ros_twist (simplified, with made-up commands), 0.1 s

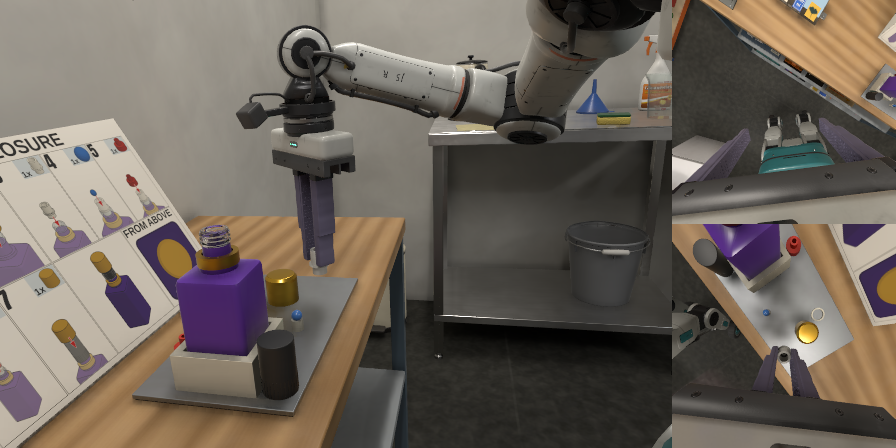R 155 -571 81, 0 -1 -100, 14 -99 1, 22. L 305 13 383, 0 0 -100, 0 -100 0, 128. Base. Camera 407 30 326, -40 -86 -30, -90 44 -6

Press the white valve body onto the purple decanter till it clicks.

right_twist: {linear: {x: 0.098, y: 0.059, z: 0.176}, angular: {x: 0.00, y: 0.00, z: 0.00}}
right_gripper: {position: 0.016}
left_twist: {linear: {x: 0.000, y: 0.000, z: 0.000}, angular: {x: 0.00, y: 0.00, z: 0.00}}
left_gripper: {position: 0.128}
cmd_vel: {linear: {x: 0.000, y: 0.000}, angular: {z: 0.00}}
